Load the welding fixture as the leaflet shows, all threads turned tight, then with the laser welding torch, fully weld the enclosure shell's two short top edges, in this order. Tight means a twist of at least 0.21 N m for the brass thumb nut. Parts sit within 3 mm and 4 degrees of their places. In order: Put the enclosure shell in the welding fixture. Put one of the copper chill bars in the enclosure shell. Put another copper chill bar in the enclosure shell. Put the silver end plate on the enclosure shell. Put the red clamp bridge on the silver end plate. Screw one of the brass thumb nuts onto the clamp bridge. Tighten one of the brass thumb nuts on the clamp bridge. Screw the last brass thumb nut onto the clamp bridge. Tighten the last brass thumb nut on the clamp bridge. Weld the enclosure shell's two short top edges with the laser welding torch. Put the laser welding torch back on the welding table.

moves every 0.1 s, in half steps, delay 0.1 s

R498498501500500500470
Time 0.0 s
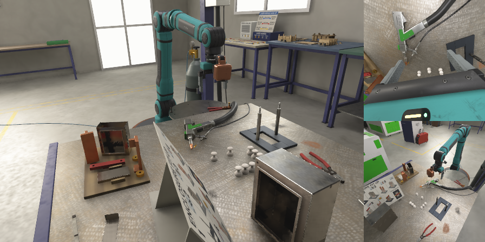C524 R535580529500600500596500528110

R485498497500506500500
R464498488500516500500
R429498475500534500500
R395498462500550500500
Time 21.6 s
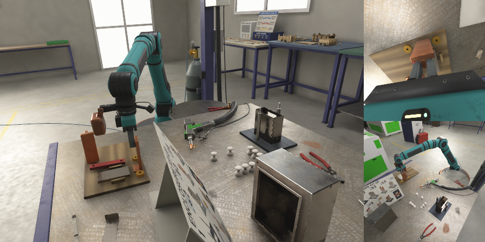C524 R451606452500600501524501403012

R544390523499484498500
R578388537499474498500
R609404549499464498500
R630420557500456500500
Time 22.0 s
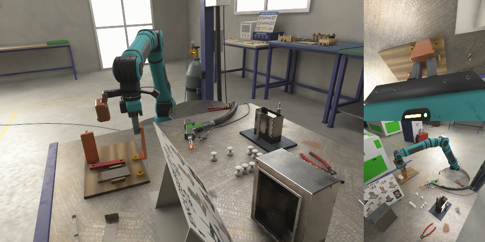C524 R458593455500600500532500405012

R643436562500450500500
R645444566500450500500
R646448567499448498500
R646448567499448498500
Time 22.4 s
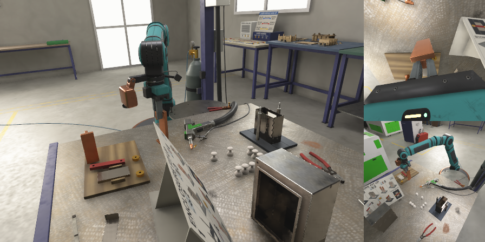C524 R479584464499600500555501417012

R648448566499448498500
R649448567500450500500
R649450567502450499500
R649450567502448499500
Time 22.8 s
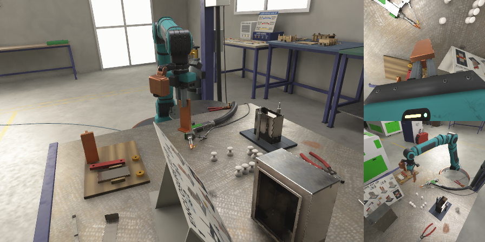C524 R501577474499600500576500435012

R648450566502448499500
R648450566499448498500
R648448566499448498500
R648448566499448498500
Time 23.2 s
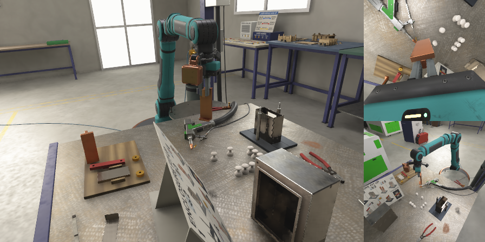C524 R524571484499600500591501458012

R648450566502448499500
R648450566502448499500
R648450566502450499500
R648450566500450500500
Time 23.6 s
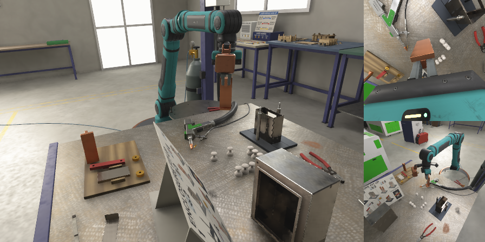C524 R547564494499600500599500484012

R646450567500448500500
R646452567500448500500
R645458566502448499500
R641480564502450499500
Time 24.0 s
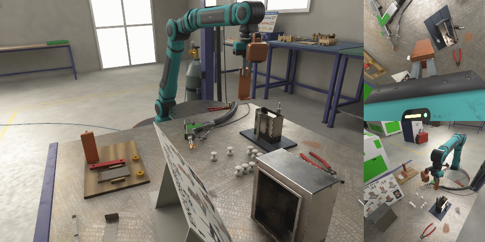C524 R569557503499600499599501511012

R632512558502454499500
R604552547502464499500
R573580534502474499500
R538586518
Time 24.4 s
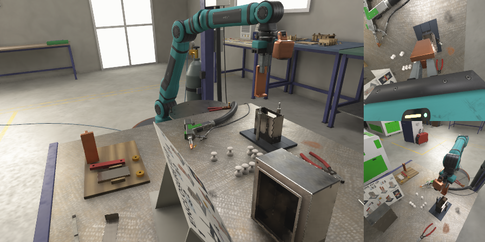C524 R589560512500600499594501534012

R516574510
R504548505
R500522503500498500500
hold
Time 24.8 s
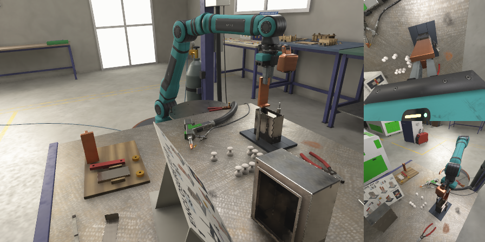C524 R593572513500600500592500538012

hold
hold
hold
hold
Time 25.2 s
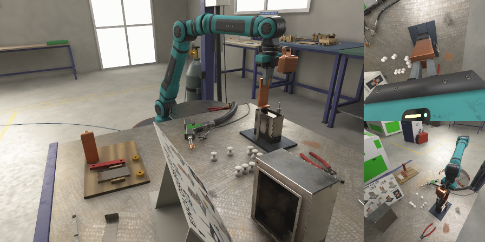C524 R593573514500600500592500539012

R496492501
R493492501
hold
R493492501
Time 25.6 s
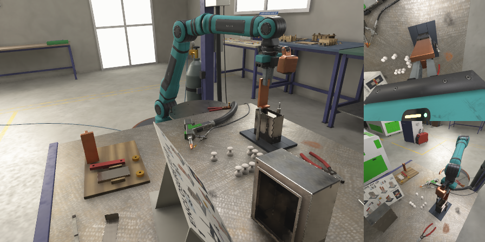C524 R593573513500600500592500539012

hold
hold
hold
hold
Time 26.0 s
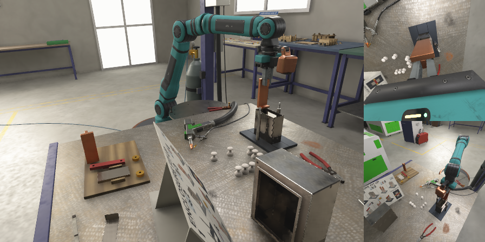C524 R592573513500600500592500539012

R498494501
R498500501503500500500
R500504500
R500506500
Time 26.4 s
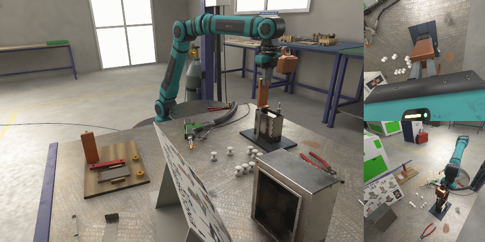C524 R592573513500600500592500539012

R497506500
R498506501
R497506503
R497506503
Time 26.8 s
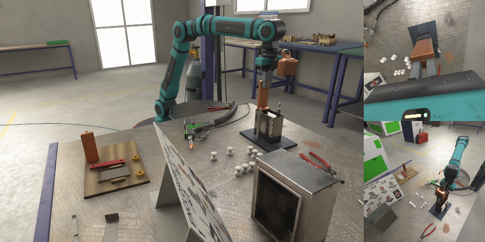C524 R592576513500600500592500539012

R497504503
hold
hold
hold
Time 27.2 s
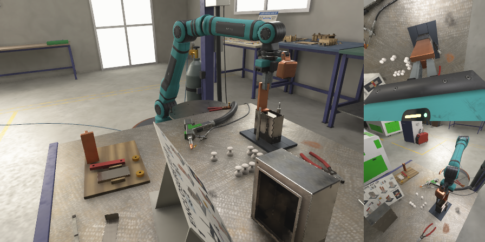C524 R592578513500600500592500539012

hold
R498516501
R497542503
R497576503
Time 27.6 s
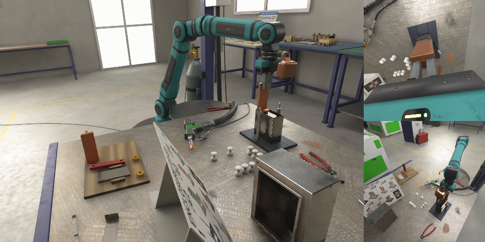C524 R592579513500600500592500539012

R497598503
R497612503
R497614503
R497596503
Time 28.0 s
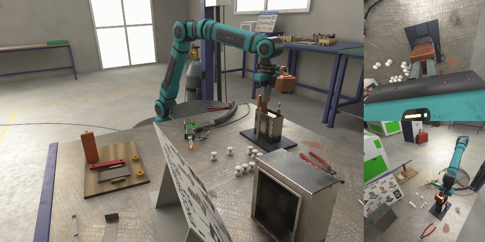C524 R592595513500600500592500539012

R497574503
R497550503
R497534503
R497518503
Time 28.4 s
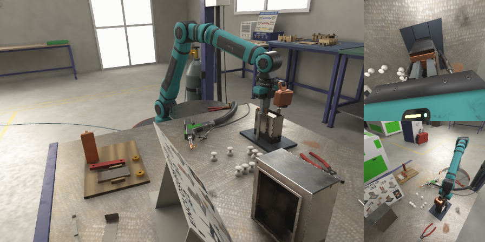C524 R592608513500600500592500539012

hold
hold
hold
R498492501
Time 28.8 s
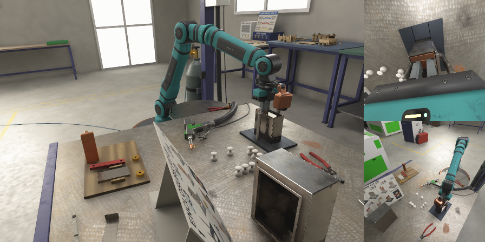C524 R592610513500600500592500539012

hold
hold
hold
R498496501500500500510
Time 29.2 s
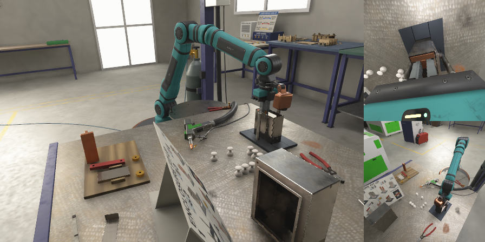C524 R592610513500600501592500539012

R498496501500500500508
hold
hold
hold
